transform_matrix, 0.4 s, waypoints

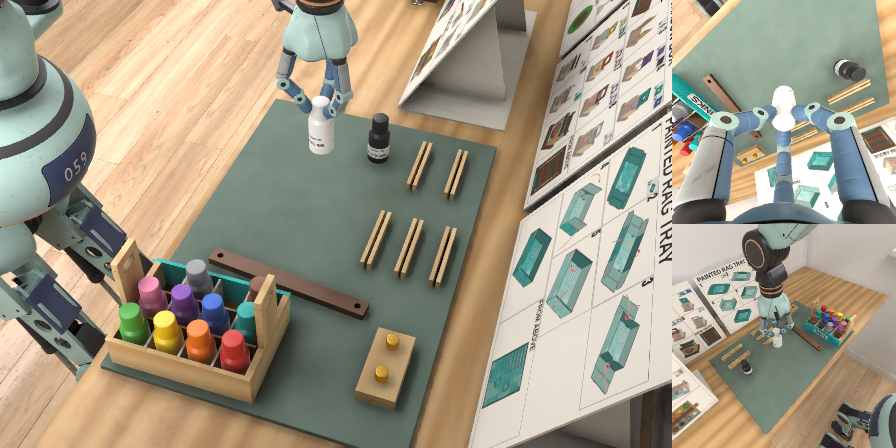R 450 36 200, 1 1 -100, 91 41 1, 20, tips 0 -18 146, 16 9 146, -15 9 146. Base. Camera 676 -772 821, -17 68 -72, 97 26 2
matrix: -0.409 0.912 0.008 0.450 0.912 0.409 0.006 0.036 0.002 0.010 -1.000 0.200; gripper: 0.020; thumb: 0.000 -0.018 0.146; index: 0.016 0.009 0.146; middle: -0.015 0.009 0.146
base: 0.000 0.000 0.000

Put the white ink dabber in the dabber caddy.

matrix: -0.243 0.970 0.011 0.376 0.970 0.243 0.002 -0.091 -0.001 0.011 -1.000 0.200; gripper: 0.005; thumb: 0.000 -0.007 0.141; index: 0.002 0.001 0.139; middle: 0.000 0.000 0.138
